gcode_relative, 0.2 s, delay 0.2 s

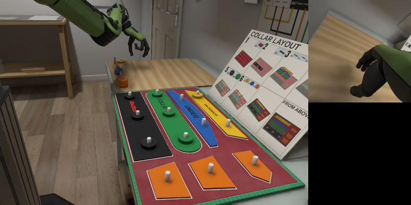R 457 -585 87, 0 1 -100, -38 -93 -1, 48, tips 15 16 125, 24 78 126, 7 79 126, -10 40 66. Base. Camera -670 -321 397, 85 -27 -45, -29 -96 3

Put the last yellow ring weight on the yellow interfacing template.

G91 G1 X-0.6 Y-0.3 Z0.3
M100 (base) 13.3 0.3 2.9
